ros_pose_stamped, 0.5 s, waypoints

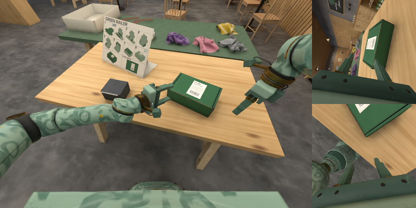R 403 -318 183, -7 16 -98, 60 -78 -17, 60. L 490 -55 168, 58 -78 -23, -19 14 -97, 60. Base. Head 0 53. Camera 163 0 527, 60 0 -80, 0 -100 0
right_pose: {position: {x: 0.4029, y: -0.3177, z: 0.1829}, orientation: {x: -0.943, y: -0.321, z: 0.007, w: 0.089}}
right_gripper: {position: 0.0602}
left_pose: {position: {x: 0.4903, y: -0.0547, z: 0.1683}, orientation: {x: -0.273, y: 0.734, z: -0.597, w: 0.173}}
left_gripper: {position: 0.0600}
base: {forward: 0.0000, left: 0.0000, turn_left: 0.000}
head: {pan: -0.001, tilt: 0.932}

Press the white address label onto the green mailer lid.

finished: true
